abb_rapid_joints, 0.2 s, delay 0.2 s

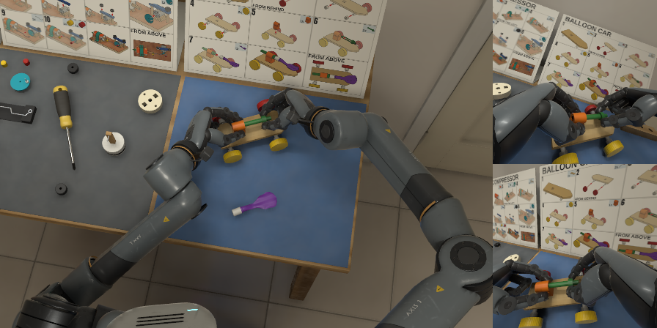R joints 74 53 -87 80 -62 27 -152, 620 9 61, -23 62 -75, 97 18 -15, 2, tips 17 34 123, 25 61 124, 6 45 64, -14 43 57. L joints 5 21 -30 118 -4 -51 94, 589 71 53, 42 -70 -58, -86 -50 -1, 13, tips 19 -30 123, 25 -60 125, 6 -60 124, -14 -43 56. Torso joints 589. Camera 51 -93 1289, 35 9 -93, 26 -97 0
T_ROB_R: MoveAbsJ [74.3,53.2,-87.4,79.7,-62.0,26.7,-151.7], vmax, fine, tool0;
T_ROB_R: g_MoveTo 2.1;
T_ROB_R: Set_thumb [17.1,34.2,123.1];
T_ROB_R: Set_index [24.8,60.8,124.2];
T_ROB_R: Set_middle [5.6,44.7,63.6];
T_ROB_R: Set_ring [-13.6,43.0,56.7];
T_ROB_L: MoveAbsJ [4.8,21.5,-29.6,117.6,-3.5,-51.3,93.5], vmax, fine, tool0;
T_ROB_L: g_MoveTo 13.4;
T_ROB_L: Set_thumb [19.1,-30.1,123.0];
T_ROB_L: Set_index [24.7,-59.9,124.8];
T_ROB_L: Set_middle [5.6,-60.1,123.6];
T_ROB_L: Set_ring [-13.6,-43.0,56.3];
Set_torso [588.9];

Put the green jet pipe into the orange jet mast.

T_ROB_R: MoveAbsJ [75.3,52.6,-88.3,80.3,-63.1,25.9,-149.5], vmax, fine, tool0;
T_ROB_R: g_MoveTo 0.0;
T_ROB_R: Set_thumb [21.1,49.0,118.0];
T_ROB_R: Set_index [23.8,46.4,118.5];
T_ROB_R: Set_middle [5.6,44.9,64.1];
T_ROB_R: Set_ring [-13.5,43.1,56.8];
T_ROB_L: MoveAbsJ [4.9,21.4,-29.7,117.5,-3.3,-51.6,93.6], vmax, fine, tool0;
T_ROB_L: g_MoveTo 0.4;
T_ROB_L: Set_thumb [24.3,-61.2,110.0];
T_ROB_L: Set_index [23.6,-43.1,117.9];
T_ROB_L: Set_middle [5.6,-46.3,117.4];
T_ROB_L: Set_ring [-13.5,-43.1,56.3];
